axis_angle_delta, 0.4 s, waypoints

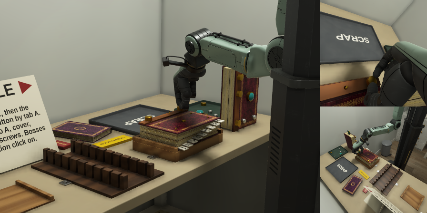R 535 168 93, 0 1 -100, 100 -2 0, 6, tips 23 38 128, 24 73 130, 8 53 80, -13 50 71. Base. Camera -1068 545 535, 95 -18 -26, -18 -98 1

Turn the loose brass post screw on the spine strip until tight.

position: -0.2 0.0 -0.4; rotation: -0.02 0.02 -1.00 27.3; gripper: 0.3; thumb: 0.2 0.2 -0.1; index: 0.0 -0.2 0.0; middle: 0.0 -0.1 0.3; ring: 0.0 -0.1 0.2
base: 0.1 0.0 0.0
